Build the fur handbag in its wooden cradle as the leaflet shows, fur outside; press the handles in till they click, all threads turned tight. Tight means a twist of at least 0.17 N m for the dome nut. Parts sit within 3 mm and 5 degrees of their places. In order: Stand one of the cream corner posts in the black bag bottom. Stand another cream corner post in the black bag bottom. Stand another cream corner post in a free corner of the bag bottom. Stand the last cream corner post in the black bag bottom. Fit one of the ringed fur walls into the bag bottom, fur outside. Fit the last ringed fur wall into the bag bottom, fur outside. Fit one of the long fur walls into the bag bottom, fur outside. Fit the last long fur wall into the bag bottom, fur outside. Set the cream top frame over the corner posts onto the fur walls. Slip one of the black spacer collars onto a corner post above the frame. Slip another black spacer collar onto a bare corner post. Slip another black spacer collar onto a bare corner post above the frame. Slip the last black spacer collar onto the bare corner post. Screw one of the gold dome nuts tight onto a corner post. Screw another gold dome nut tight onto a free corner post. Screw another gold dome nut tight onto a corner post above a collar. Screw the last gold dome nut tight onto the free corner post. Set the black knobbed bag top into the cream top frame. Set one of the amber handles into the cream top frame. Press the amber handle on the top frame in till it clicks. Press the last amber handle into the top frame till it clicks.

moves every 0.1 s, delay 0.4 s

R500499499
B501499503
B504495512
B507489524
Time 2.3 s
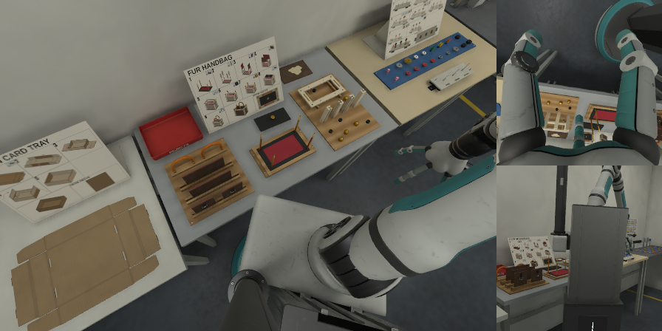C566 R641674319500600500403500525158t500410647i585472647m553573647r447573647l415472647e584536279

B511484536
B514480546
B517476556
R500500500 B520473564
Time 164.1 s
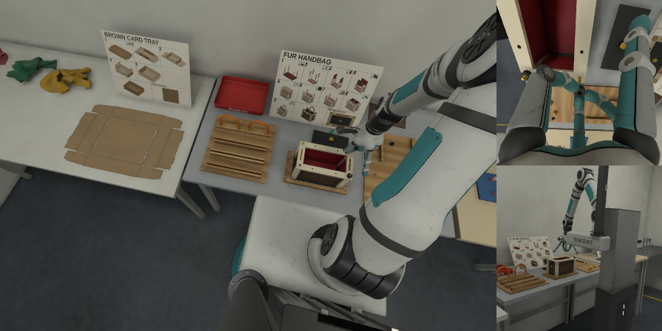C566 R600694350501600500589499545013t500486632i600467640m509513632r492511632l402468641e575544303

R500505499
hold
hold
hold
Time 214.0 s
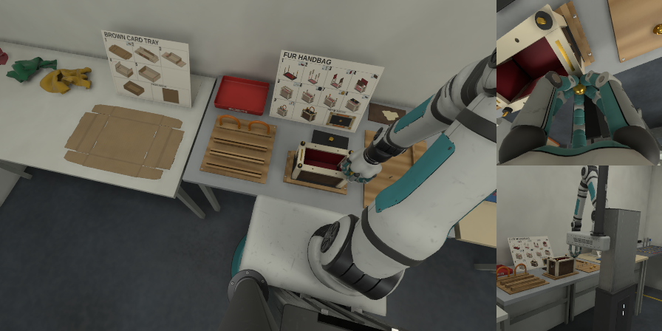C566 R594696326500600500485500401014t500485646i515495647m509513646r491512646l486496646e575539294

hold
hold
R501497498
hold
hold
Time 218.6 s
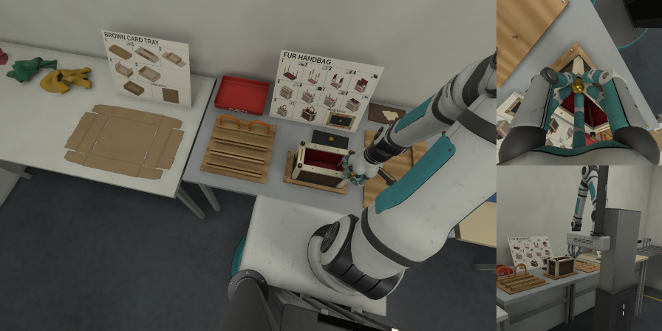C566 R594695325500600500402500521027t500478647i521493646m512517647r487518646l479493647e574538294

Rt500502500i499501500m499499500l502501500
Rt500505500i496502500m497496500r502497501l505502500
Rt500505500l506502500
Ri495502500m497496500r503496500l506502499
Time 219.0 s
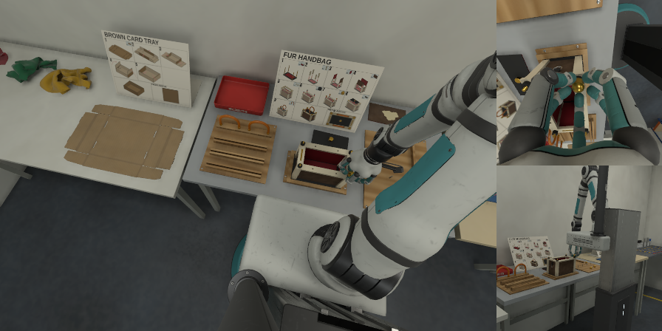C566 R594695326500600500404500472027t500478647i521493646m512517647r487518646l479493647e574538293

Rt500500499i495501500m497495500r504495499l502500499
Ri495501500m497495500r504495500
Ri500500499m500500499r503496500
Rt500505498i495502497m497496497r502497498l507502497
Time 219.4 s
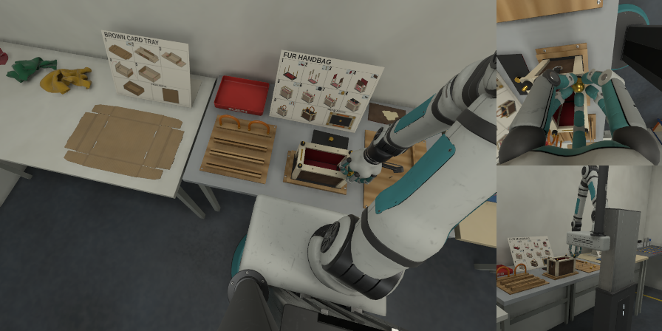C566 R594695326500600500404500472022t500481647i518494647m511515647r488516647l482494647e574538293

Rt500512495i485505491m491488491r508489491l517506491
Rt500518490i476508484m485480484r513482484l525508484
R500499499500503500500t500514492i480506488m488484488r511485488l520506488
R500499499500520500500r510486489l519505489
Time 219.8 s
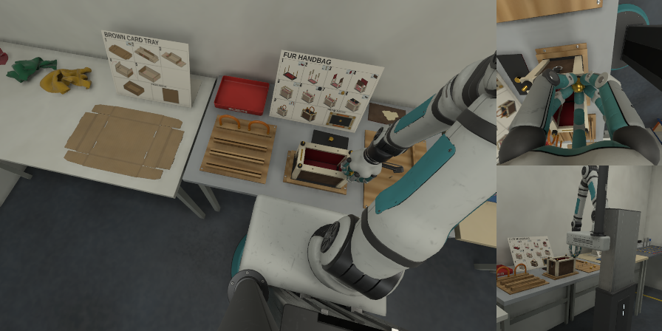C566 R594695325500600500404500472018t500480647i516494648m509512648r491512648l482494647e574538293

R500499498500539500500
R500499498500549500500t500514492i480506487m487484487r511484487l521505487
R500499498500552500500t500516491i477506485m486481485r513482485l524505485
R500499498500552500500t500518489i475507482m484479482r515480482l527506482
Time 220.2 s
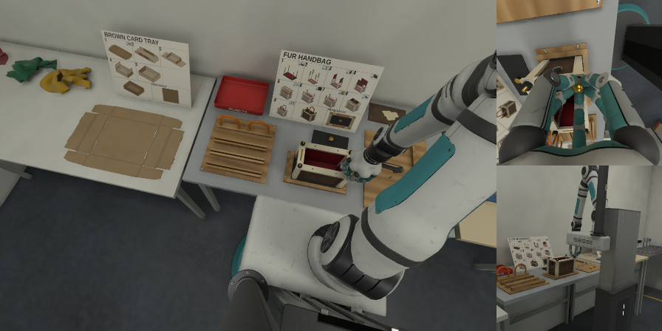C566 R594695325500600500403500474014t500483646i515496646m509511646r492511646l484496646e574538293

R501499498500551500500
R501498498500551500500i475506483
R500498498500552500500
R500499498500552500500
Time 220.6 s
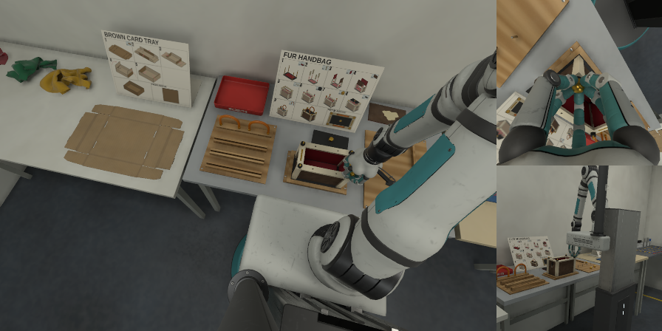C566 R594695325500600500408500540014t500483646i514496646m508511646r491511646l484496646e574538293

R500498497500552501500
R500498497500552501500
R500499498500552500500
R500499498500551500500
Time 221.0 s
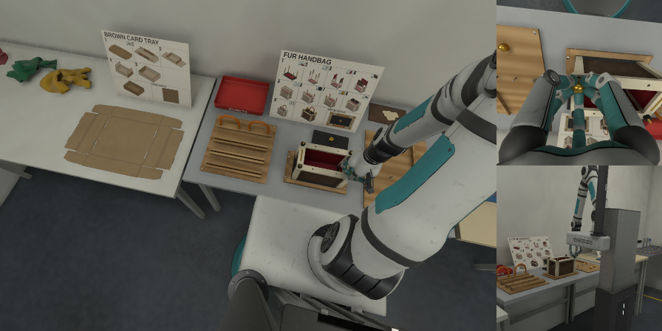C566 R594695326500600500463500593014t500483646i514496646m508511646r491511646l484496646e574538293

R499499498500551501500
R499499497500552501500
R499499497499552500500i475505483r516481483l527505482
R498499498499551500500
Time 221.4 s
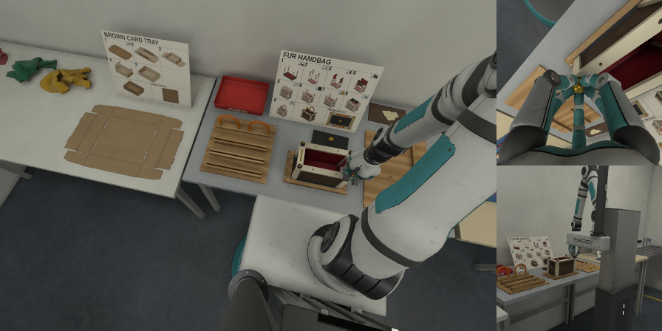C566 R594695326500600500540500592014t500483646i514496646m508511646r491511646l484496646e574538293

R498499498500551500500
R499499497500552500500
R499499498500552500500
R499499498500552500500i474505483m483480483l527504482
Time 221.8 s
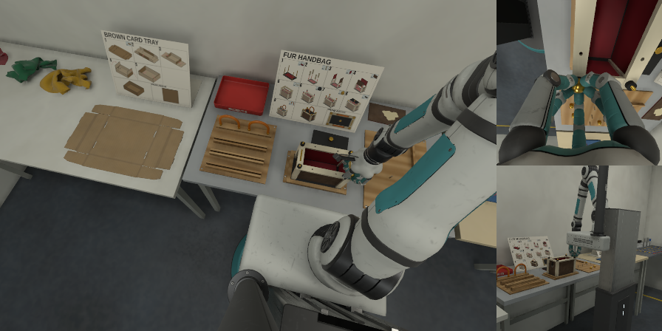C566 R594695325500600500593500537014t500483646i514496646m508511646r491511646l484496646e574538294

R499499498500552500500
R499499499500551500500
R499499499500551500500
R499499499501552500500
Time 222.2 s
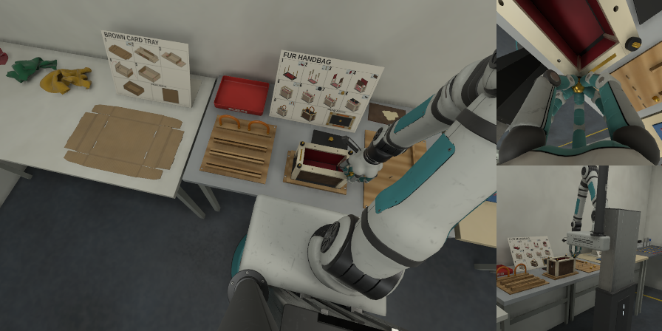C566 R594696325500600500592500461014t500483646i514496646m509511646r492511646l484496646e574538294

R499499500501552500500
R499499500500551500500
R500499500500538500500
R500499500500517500500
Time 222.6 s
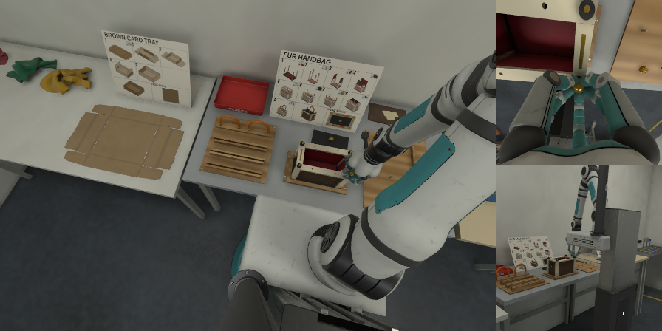C566 R594696325500600500538500408014t500483646i514496646m508511646r492511646l484496646e574538294

R500499500500504500500
hold
Rt500517490i475505483m484482484r515481484l526504483
Rt500509496i487502493m492491493r507491493l513502493
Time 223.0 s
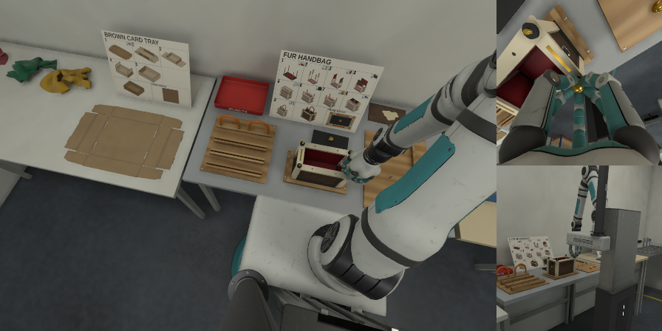C566 R594696325500600500469500405014t500483646i514496646m508511646r492511646l484496646e574538294

Rt500499500i499500500m500499500r501500500l501500500
Ri501500500m501500500r500501500l499500500
Rm500500499
Rt500500499i500500499m500500499r500500499l500500499
Rt500499499i501499499m500501499r499501499l499499499
R500499499t500496499i502498499m501502499r498502499l497498499
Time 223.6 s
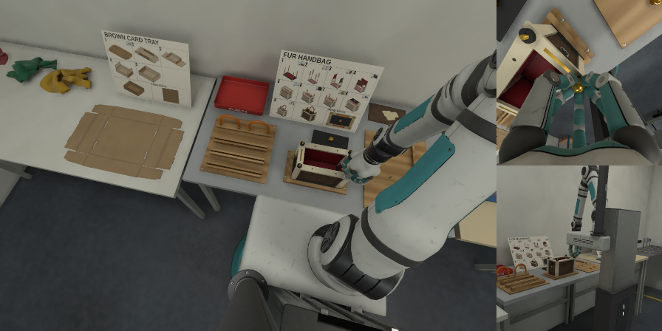C566 R594695325500600500466500406017t500482647i516496647m509512647r491512646l483495647e574538294

Rt500497500i503498500m501502500l497498500
Rt500499500i502499500m501502500l498499500
Rt500501501i502499501r499502501
R500500499500487500500t500501501m502503500r499502501
R500500500500467500500r499502501
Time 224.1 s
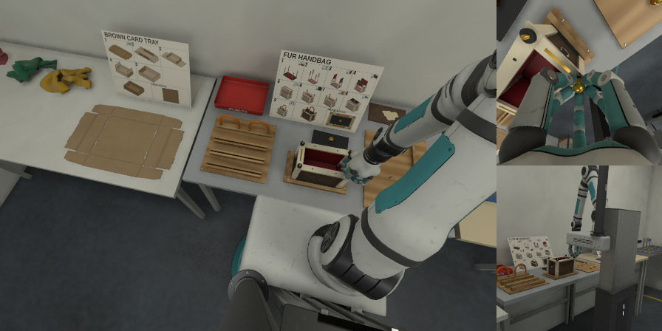C566 R594695326500600500466500406021t500479645i518495646m511514646r490514645l481494646e574538294

R501499500500453500500t500499501i501500500r499502501
R501499500500449500500t500499500
R501500500500448500500
R500500500500448500500
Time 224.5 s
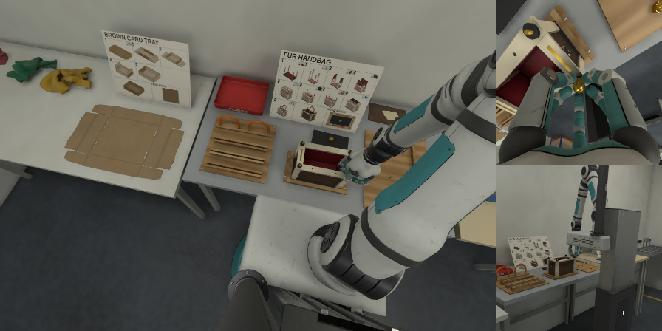C566 R594696326500600500480500402025t500479646i520494647m512516646r488516646l480494646e574538294

R500499500500448501500
R500499499500448501500
R501499498501448500500
R500500498501448500500
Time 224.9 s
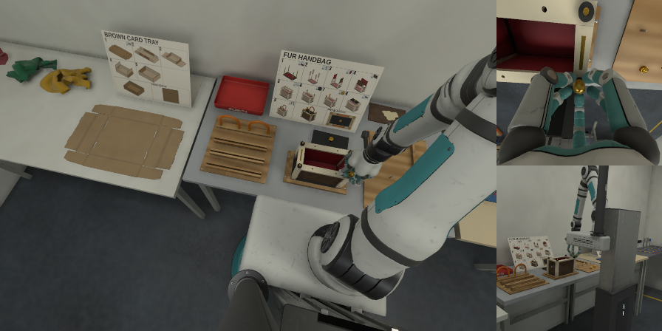C566 R594696326500600500554499416027t500478647i521494647m513517646r488517647l480494646e574538294

R500500499500448500500
R500499499500448500500
R500499499500448500500
R500499499500448500500
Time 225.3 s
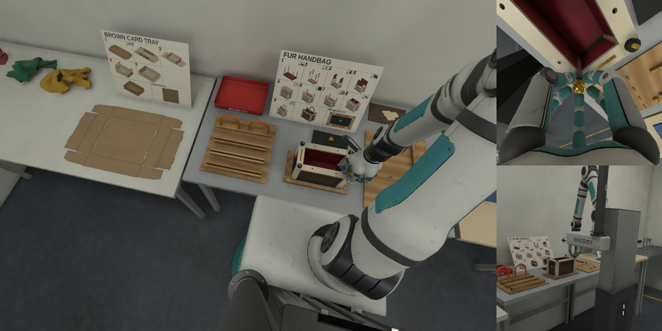C566 R594695326500600500598500479027t500478647i521494647m513517646r488517647l480494646e574538294

R500499499500448500500
R501499499500448500500
R501500499500447500500
R500500499500447500500
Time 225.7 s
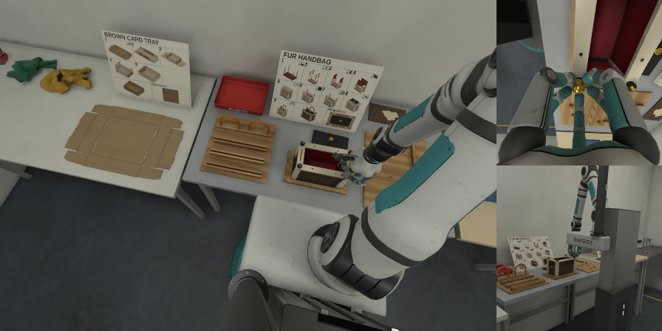C566 R594696326500600500584500555027t500478647i521494647m513517646r488517647l480494646e574538294

R500499499500448500500
R500499499500448500500
R500499499500448500500
R500499499500448500500
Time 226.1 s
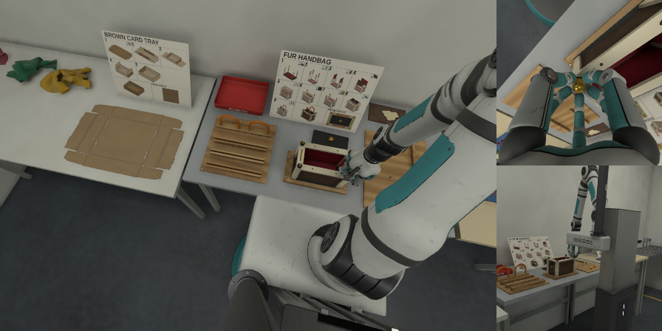C566 R594696326500600500519500598027t500478647i521494647m513517646r488517647l480494646e574538294

R500499499500448500500
R500500499500448500500
R500500499500448500500
R500499499501448500500
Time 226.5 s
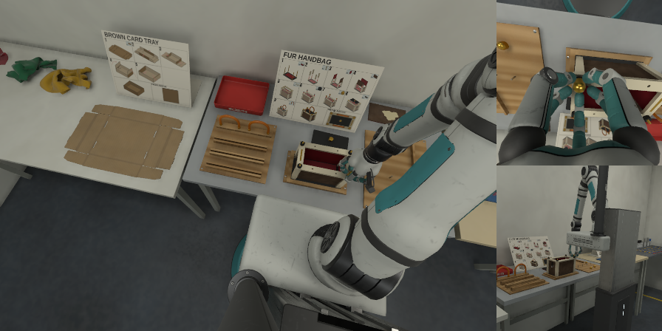C566 R594695326500600500444500583027t500478647i521494647m513517646r488517647l480494646e574538294

R500499498501448500500
R501499498500454500500
R501499499500474500500
R500500499500492500500
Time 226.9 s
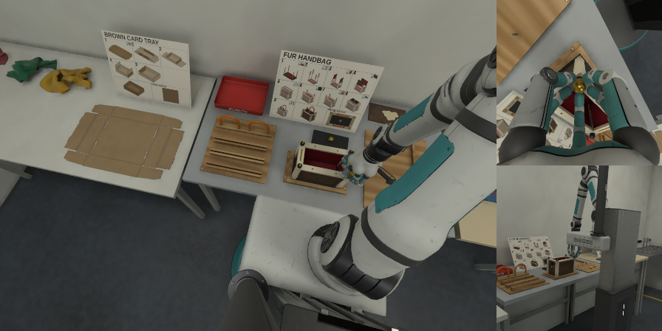C566 R594696326500600500402500518027t500478647i521494647m513517646r488517647l480494646e574538294

hold
Rt500502500i497501500m499499501r501498500l501500501
Rt500505500i495501500m497497501r503496500l504501501
hold
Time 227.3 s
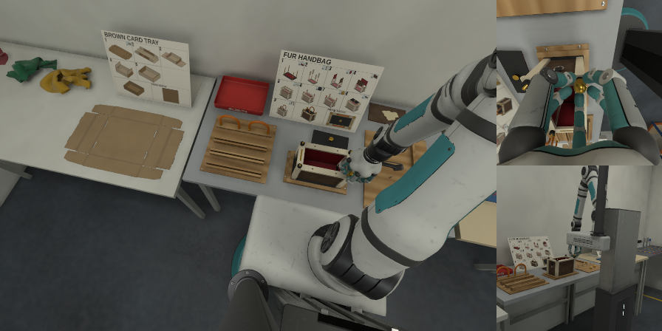C566 R594695326500600500406500466027t500478647i521494647m513517646r488517647l480494646e574538294

Rt500505500i495501500m496495500r503495500l506502500
Rt500505500i499500499m496494499r503495499l506502499
Rt500501500i500500499m499499499r502497500l506502499
Rt500505497i491503495m494492494r505493495l508503495
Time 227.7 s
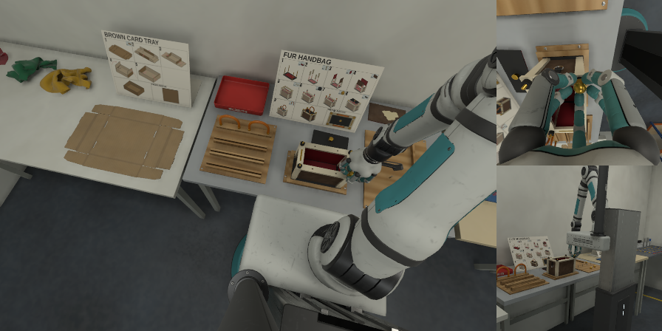C566 R594696326500600500406500466023t500481647i518494647m512516647r489515647l481494647e574538294

Rt500511493i481506490m489484489r510486490l516505490
R501499499500507500500t500514492i479507488m487482487r512484487l519506487
R501499499500526500500
R500499499500544500500
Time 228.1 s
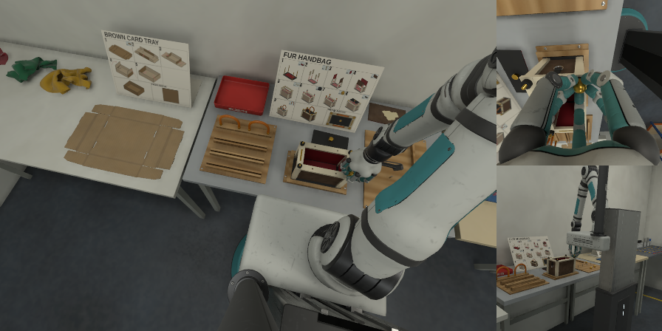C566 R594696326500600500406500466018t500483647i518494647m511515648r491513648l485495648e574538294

R500498499500551500500t500513492i480507488m487482487r511484488l519506488
R500499499500552500500t500516490i476508484m485479483r513481484l522508484
R500499499500552500500t500518488i474509482m483477481r515479482l525509482
R500498499500552499500
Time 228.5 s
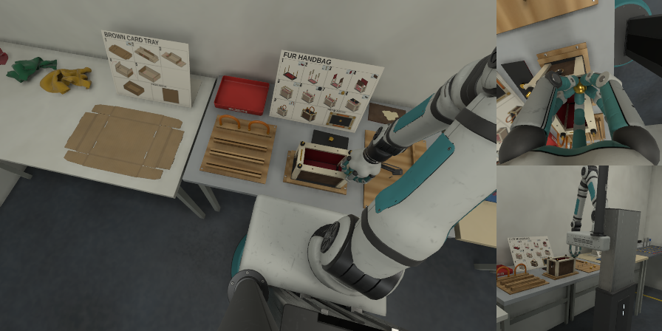C566 R594696326500600500400500492015t500485646i516495646m510514647r492512646l486495646e574538294

R500498499500552499500t500518489r514479483
R500498499501552500500
R500499499501552500500
R499499499500552500500
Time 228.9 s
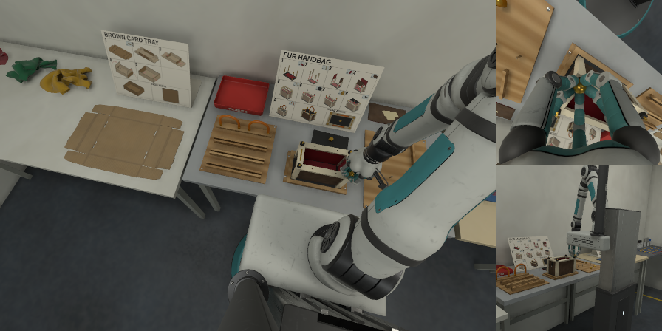C566 R594696326500600500424500565015t500485646i516495646m510513647r492512646l486495646e574539294

R499499500500552500500
R499499500500552500500
R499499500500552500500
R499499500500552500500m485477482
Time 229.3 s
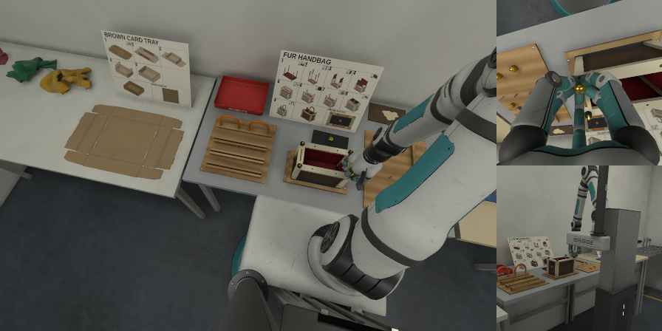C566 R594696326500600500492500600014t500485646i516495646m509513647r492512646l486495646e574538294

R499499500500552500500
R499499500501552500500
R499499500501552500500
R500499500500552500500
